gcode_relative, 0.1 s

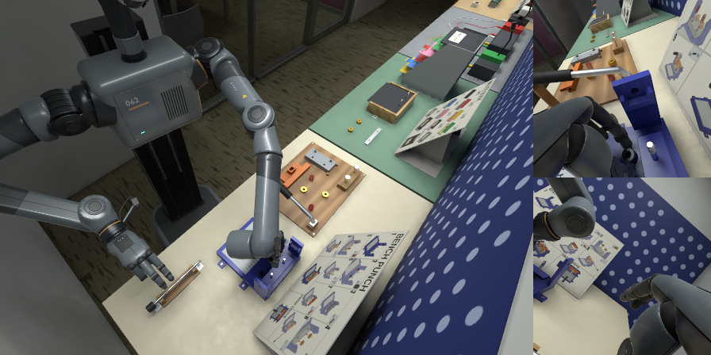R 479 -245 139, 49 8 -87, 86 13 50, 96, tips 17 -13 122, 29 106 123, 6 107 125, -13 40 67. L 616 70 30, 26 4 -97, 39 -92 6, 7, tips 16 -29 123, 25 -61 125, 6 -45 63, -14 -43 57. Base. Camera 822 -183 874, -44 40 -80, 64 77 4

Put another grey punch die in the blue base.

T2 G91 G1 X0.0 Y0.0 Z0.0 A0.0 B0.0 C0.0 S12.9
T2 M100 (thumb) 0.0 1.2 0.0
T2 M100 (index) 0.0 -1.5 -0.1
